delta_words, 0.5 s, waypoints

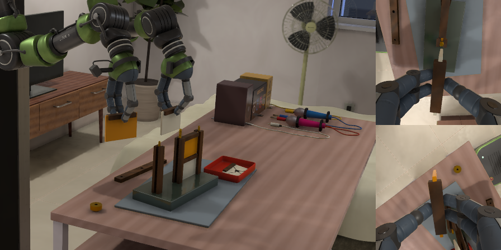R -136 417 1477, 0 100 0, -61 0 79, 11, tips 0 -15 144, 12 13 146, -12 14 146. L -13 434 1629, -4 100 2, 84 4 -54, 11, tips 0 14 144, 12 -14 146, -12 -14 146. Base. Camera 700, 2 28 96, 100 -6 0

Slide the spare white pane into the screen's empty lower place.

R right 0 close 11t500509497i500490496m500493498 L right 1 down 40 away 2 tipaway 0 close 11t500488495i500511496m500510496 B500500500
